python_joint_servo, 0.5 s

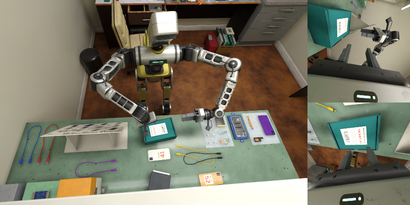R joints 109 29 -105 82 -59 78 -143, 491 -83 183, -7 27 -96, 20 -94 -28, 45. L joints 115 46 -142 89 -154 -60 -31, 478 121 199, 0 -98 -19, -1 -19 98, 45. Torso joints 376. Base. Camera 797 -118 1056, -46 7 -89, 10 99 3
right.servo_j([1.906, 0.500, -1.839, 1.428, -1.034, 1.355, -2.503])
right.gripper.move(0.045)
left.servo_j([2.004, 0.806, -2.485, 1.552, -2.680, -1.047, -0.539])
left.gripper.move(0.045)
torso.move(0.376)
base.move(0.000, 0.000, 0.000)

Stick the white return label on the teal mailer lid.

finish()
